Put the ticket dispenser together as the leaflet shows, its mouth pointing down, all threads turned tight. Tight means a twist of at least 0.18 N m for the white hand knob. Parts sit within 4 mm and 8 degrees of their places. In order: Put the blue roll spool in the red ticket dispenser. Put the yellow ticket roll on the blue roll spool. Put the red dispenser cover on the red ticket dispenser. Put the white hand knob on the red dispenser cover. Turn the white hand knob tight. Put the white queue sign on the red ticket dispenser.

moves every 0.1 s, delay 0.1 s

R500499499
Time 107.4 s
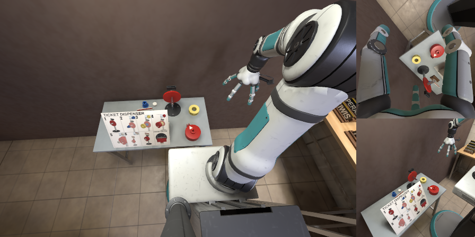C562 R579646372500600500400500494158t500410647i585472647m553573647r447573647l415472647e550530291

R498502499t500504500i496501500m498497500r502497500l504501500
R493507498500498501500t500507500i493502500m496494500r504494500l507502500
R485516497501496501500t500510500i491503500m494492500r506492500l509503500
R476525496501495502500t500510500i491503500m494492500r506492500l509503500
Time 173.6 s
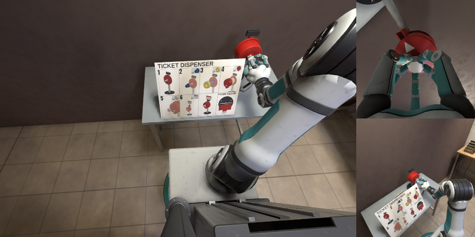C562 R592622402496503600490401503031t500476646i523492646m514518645r486518646l477492646e562534297

R500499501500500497500t500500499i500500499m500501499r500501499l500500499
R500499500501499490500t500498499i502499499m501502499r499502499l498499499
R500499499502499479500t500495500i505498500m503505500r497505500l495498500
R500500498503499466500t500494501i506498501m504505502r497506501l494498501
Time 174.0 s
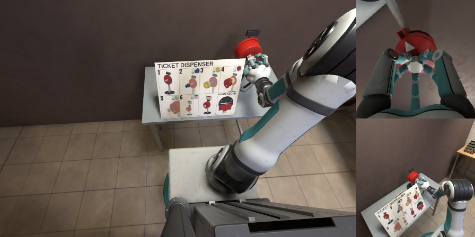C562 R592622402496503600483401502034t500474645i525492646m515520645r485520645l475491645e563534296

R500500498504499455500t500495501i504499501m503504502l496499501
R500500498504498450500t500498501l498500501
R500500498503498449500r499501501
R501499497504499448500m500501500
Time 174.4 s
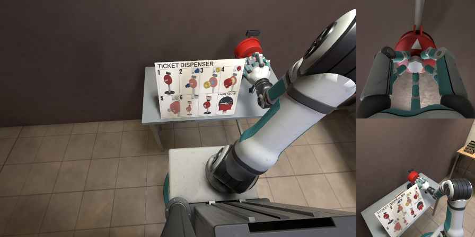C562 R592622402495500600429430496046t500468646i530490646m518525646r482525646l470490646e564535298

R501499497504499447500
R500500498503499447500
R499499499503500448500
R500499499503500449500
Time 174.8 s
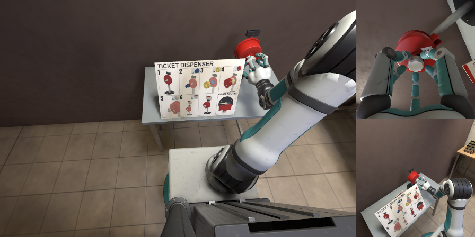C562 R592623401493500600400502493047t500468646i530490646m518525646r481526647l470490647e565535298

R500499499503500449500
R500499499504500449500
R500499499504500449500
R500499500503500451500
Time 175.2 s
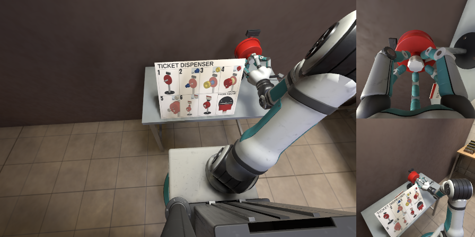C562 R592622401493500600430571495047t500468646i530490646m518525646r481526647l470490647e565535297

R500499500502500460500
R500499499502500471500
R500499499502500485500
R500500499501500495500
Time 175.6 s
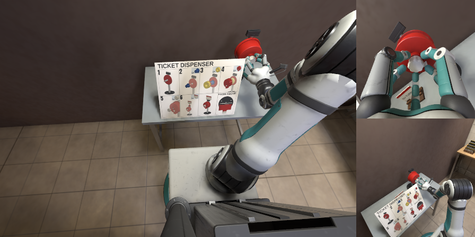C562 R592622401493500600486599499047t500468646i530490646m518525646r481526647l470490647e565535297

hold
R500499499
Rt500501500i499500500m500499500r501499500l501501500
Rt500504500i496501500m498496500r503496500l505502500
R500499499500500501500t500508500i493502500m496494500r505493500
R500499499500500502500t500505500i491503500m497497500r503496500l505501500
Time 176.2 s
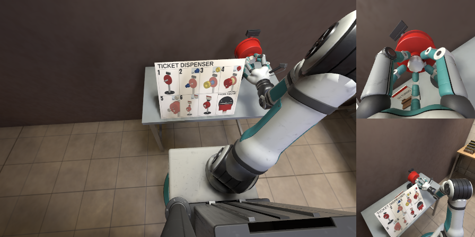C562 R592622401493500600487599499042t500471646i528491646m517523646r483524647l472491647e565535297

Rt500505500i496502500m497496500r503496500l505501500
R500499499500500501500t500504500i496502500m499500500r503497500l505501500
R499499499500500502500t500506498i491503496m494492496r506492496l509503496
R500499500499500509500t500512493i482506490m488484490r512484489l517506490
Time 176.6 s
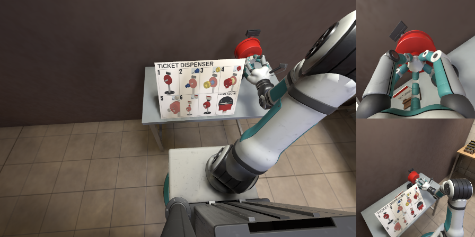C562 R592622401493500600485599499034t500476647i523492647m516521647r485520647l476492647e565535297

R500500500499500519500t500515491i479507487m486481487r513481486l520507487
R500499499498500533500t500513493i481506489m487484489r511483489l517506490
R500499499497500545500t500515492i479507487m486482487r513481487l519507488
R500499498497500550500t500519489i473509482m482477482r517476482l525509483
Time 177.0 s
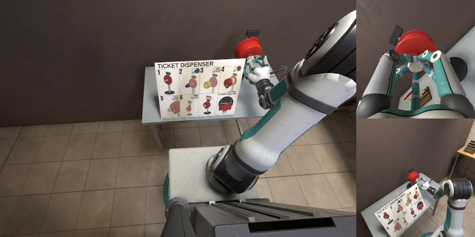C562 R592622401493500600457590497031t500477646i522493646m515519646r487519646l479492646e565535297

R500499498497500552500t500522486i469510478m480474478r519474478l529511479
R499499498497500554500t500523486i469510477m479474478r519473477
R499499498497500554500m479474478l529511479
R499499498497499553500i468510477
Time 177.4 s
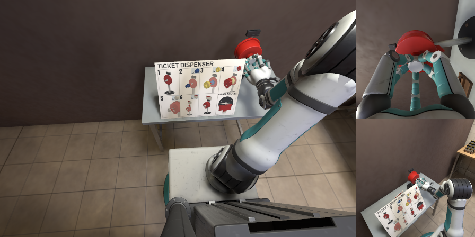C562 R592623401493500600403524493030t500478645i521493645m515519645r487518646l479492645e565535298

R499499498497499553500
R499499498496500553500
R499499498496500552500
R499499498497500551500
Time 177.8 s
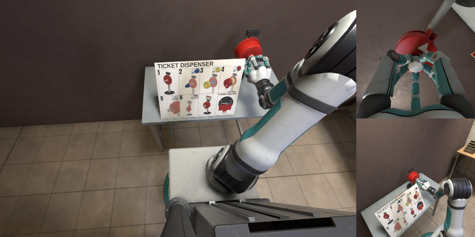C562 R592623401493500600410456493030t500478645i521493645m515519645r487518646l479492645e565535298

R499499498497500551500
R499498498497500549500
R499498498498500539500
R499498498499500528500
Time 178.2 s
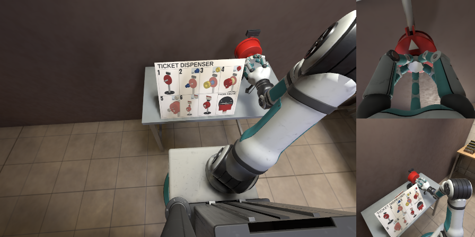C562 R592623401493500600465406498030t500478645i521493645m515519645r487518646l479492645e564535298

R500498498499500515500t500523486m479474478r520473477l529513479
hold
hold
Rt500518490i475507484m483480485r516479484l523510485
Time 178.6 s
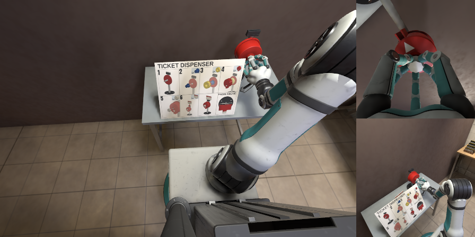C562 R592623401493500600491400500030t500478645i521493645m515519645r487518646l479492645e564535297

Rt500506497i491503496m494493496r506492496l508504496
R500498498501500498500t500499500i500500501m500500501r500500501l500500501
Ri501500500m501500500r500501500l499500500
Rt500500499m500500499r500501499
R499499499500500497500t500500499i500500499m500500499l500501499
R499499499501500489500t500498499i502500499m501502499r499502499l498500499
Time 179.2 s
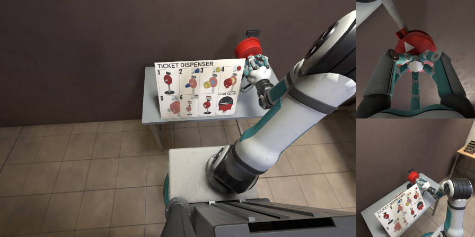C562 R592623401493500600490401499034t500475646i524492646m516520646r485520646l477491646e565535298

R500499499501500479500t500494500i506498500m503505500r496506500l494499500
R500499499502500466500t500494501i506498501m503505501l493500500
R500499499503500455500r497504501
R500500499503500450500l498500501
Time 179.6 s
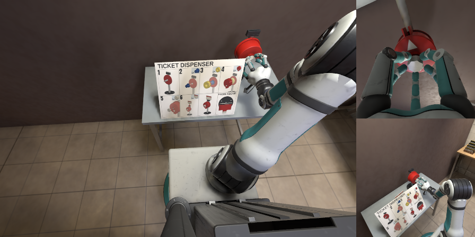C562 R592622401493500600459409497044t500470646i528491646m518524646r482524646l472490646e565535298

R500499499503500449500
R500499499503500449500
R500499499504500449500
R500499499504500449500m500501500
